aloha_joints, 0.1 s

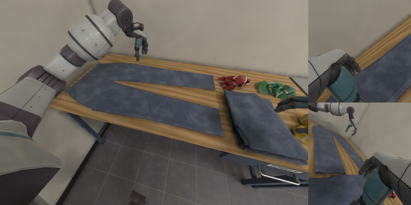R joints 79 83 -50 107 130 -49 -56, 655 -379 957, 16 31 -94, 47 81 35, 82, tips 22 7 153, 30 109 155, 6 109 154. L joints 87 56 -37 100 55 -85 31, 811 400 999, -1 0 -100, -100 -5 1, 82, tips 21 -7 153, 30 -109 155, 6 -109 154. Torso joints 373. Base. Head 25 50. Camera 225 32 1318, 58 27 -77, 42 -91 0
[1.525, 0.980, -0.640, 1.746, 0.953, -1.475, 0.540, 0.69, 0.021, -0.007, 0.153, 0.030, -0.109, 0.155, 0.006, -0.109, 0.154, 1.382, 1.453, -0.875, 1.863, 2.272, -0.849, -0.981, 0.69, 0.022, 0.007, 0.153, 0.030, 0.109, 0.155, 0.006, 0.109, 0.154, 0.373, 0.000, 0.000, 0.000, 0.438, 0.873]

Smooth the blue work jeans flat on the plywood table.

[1.520, 1.002, -0.631, 1.702, 0.962, -1.450, 0.509, 0.53, 0.021, -0.017, 0.153, 0.030, -0.098, 0.155, 0.006, -0.098, 0.154, 1.442, 1.377, -0.890, 1.893, 2.060, -0.808, -0.732, 0.53, 0.022, 0.017, 0.153, 0.030, 0.098, 0.155, 0.006, 0.098, 0.154, 0.373, 0.000, 0.000, 0.000, 0.437, 0.873]
